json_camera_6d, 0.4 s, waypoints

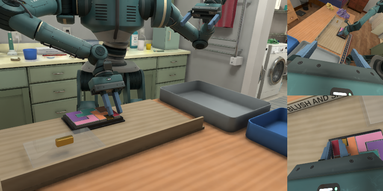R -96 53 777, 31 93 -18, -80 16 -57, 24. L 209 -286 921, -57 69 -45, -78 -26 57, 110. Base. Camera 355, 5 -94 -33
{"right": {"position": [-0.096, 0.053, 0.777], "rotation": [0.505, -0.321, -0.801, -0.804, 0.161, -0.572], "gripper": 0.024}, "left": {"position": [0.209, -0.286, 0.921], "rotation": [-0.277, -0.676, -0.682, -0.775, -0.262, 0.575], "gripper": 0.110}, "base": [0.000, 0.000, 0.000]}

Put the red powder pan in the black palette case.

{"right": {"position": [-0.096, 0.053, 0.777], "rotation": [0.505, -0.322, -0.801, -0.804, 0.161, -0.572], "gripper": 0.039}, "left": {"position": [0.209, -0.286, 0.921], "rotation": [-0.277, -0.676, -0.683, -0.775, -0.263, 0.574], "gripper": 0.110}, "base": [0.000, 0.000, 0.000]}
